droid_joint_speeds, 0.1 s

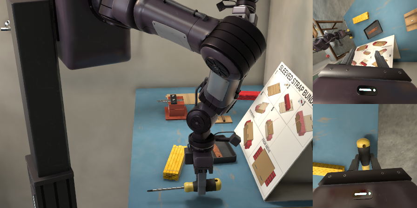R joints 69 73 -122 123 -45 -31 -28, 246 -282 46, 0 0 -100, -40 -92 0, 33. L joints 109 4 -132 57 -49 73 -77, 547 -2 327, -43 -40 -81, 69 44 -58, 62. Torso joints 910. Base. Camera -248 -1104 707, 37 84 -40, 91 -42 -2

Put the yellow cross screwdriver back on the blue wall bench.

[-0.20, -0.20, -0.04, -0.21, 0.26, -0.13, 0.02, 0.99, 0.00, 0.01, 0.00, 0.01, 0.00, -0.01, 0.00, 0.44, 0.001, 0.000, 0.000, 0.00]
